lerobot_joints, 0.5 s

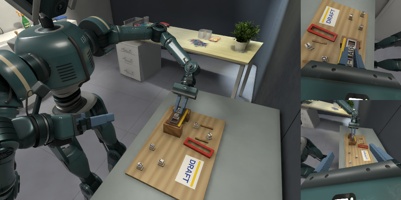R joints 29 38 13 120 -73 98 -51, 383 -205 343, 18 88 -44, 93 -1 37, 110. L joints 82 52 -102 85 -45 55 -78, 494 169 110, -3 -72 -70, -100 0 4, 17. Torso joints 487. Base. Camera 691 -448 675, -38 69 -61, 89 46 -4
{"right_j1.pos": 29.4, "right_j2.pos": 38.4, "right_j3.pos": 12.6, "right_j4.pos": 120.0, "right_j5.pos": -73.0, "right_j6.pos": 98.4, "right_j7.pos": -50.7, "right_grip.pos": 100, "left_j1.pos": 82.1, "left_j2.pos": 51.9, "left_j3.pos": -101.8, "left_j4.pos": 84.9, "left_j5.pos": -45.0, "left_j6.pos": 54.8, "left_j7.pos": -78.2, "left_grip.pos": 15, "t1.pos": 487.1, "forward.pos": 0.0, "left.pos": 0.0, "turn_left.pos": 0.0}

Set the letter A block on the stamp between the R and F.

{"right_j1.pos": 29.4, "right_j2.pos": 38.4, "right_j3.pos": 12.6, "right_j4.pos": 120.0, "right_j5.pos": -73.1, "right_j6.pos": 98.4, "right_j7.pos": -50.7, "right_grip.pos": 100, "left_j1.pos": 79.5, "left_j2.pos": 53.1, "left_j3.pos": -100.1, "left_j4.pos": 85.0, "left_j5.pos": -43.0, "left_j6.pos": 53.5, "left_j7.pos": -82.3, "left_grip.pos": 0, "t1.pos": 487.1, "forward.pos": 0.0, "left.pos": -0.1, "turn_left.pos": 0.0}
